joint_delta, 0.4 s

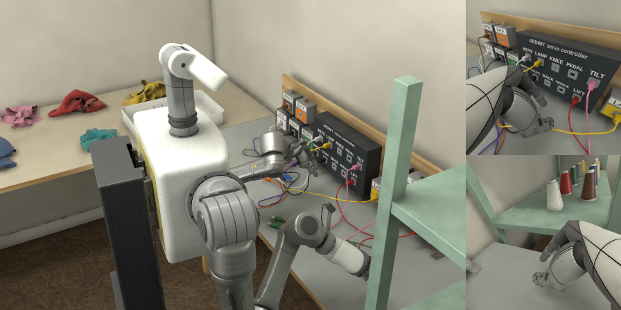R joints -1 5 -43 120 -50 -94 121, 502 -141 922, 68 18 -71, 26 -97 0, 12, tips 15 31 134, 17 71 135, 7 47 80, -11 43 71. L joints 4 28 -22 129 -11 -88 101, 560 305 953, 52 -29 -80, -51 -86 -1, 12, tips 15 -31 134, 16 -71 135, 7 -47 80, -11 -43 71. Torso joints 790. Base. Camera -159 -1010 1916, 26 81 -52, 94 -33 -4

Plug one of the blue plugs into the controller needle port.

R501499501501500498498501t500500499i500500501m500500500r500500499 L389661634516757714373501t500500500i500500500m500500500r500500500 T499
